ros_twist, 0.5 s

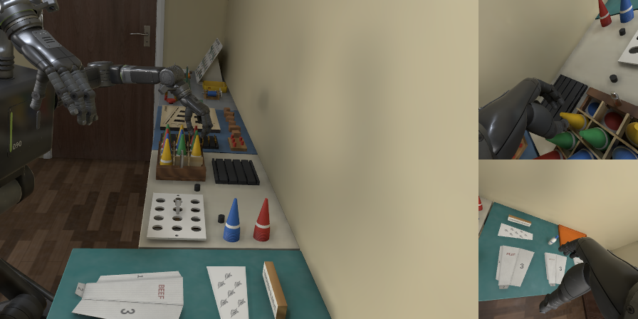R 400 -320 435, 0 0 -100, 99 -15 0, 96, tips 15 -12 123, 21 106 124, 4 106 125, -13 107 122, -28 104 102. L 455 464 149, 8 0 -100, -98 18 -8, 27, tips 14 -26 125, 24 -68 125, 6 -67 125, -10 -40 66, -22 -39 60. Base. Camera 819 -1018 680, -12 92 -38, 98 17 10

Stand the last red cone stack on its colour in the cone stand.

right_twist: {linear: {x: 0.000, y: 0.000, z: 0.000}, angular: {x: 0.00, y: 0.00, z: 0.00}}
right_gripper: {position: 0.096}
right_thumb: {thumb_x: 0.000, thumb_y: 0.000, thumb_z: 0.000}
right_index: {index_x: 0.000, index_y: 0.000, index_z: 0.000}
right_middle: {middle_x: 0.000, middle_y: 0.000, middle_z: 0.000}
right_ring: {ring_x: 0.000, ring_y: 0.000, ring_z: 0.000}
right_little: {little_x: 0.000, little_y: 0.000, little_z: 0.000}
left_twist: {linear: {x: 0.125, y: -0.159, z: 0.031}, angular: {x: 0.00, y: 0.00, z: 0.00}}
left_gripper: {position: 0.027}
left_thumb: {thumb_x: 0.000, thumb_y: 0.000, thumb_z: 0.000}
left_index: {index_x: 0.000, index_y: 0.000, index_z: 0.000}
left_middle: {middle_x: 0.000, middle_y: 0.000, middle_z: 0.000}
left_ring: {ring_x: 0.000, ring_y: 0.000, ring_z: 0.000}
left_little: {little_x: 0.000, little_y: 0.000, little_z: 0.000}
cmd_vel: {linear: {x: 0.000, y: 0.000}, angular: {z: 0.000}}
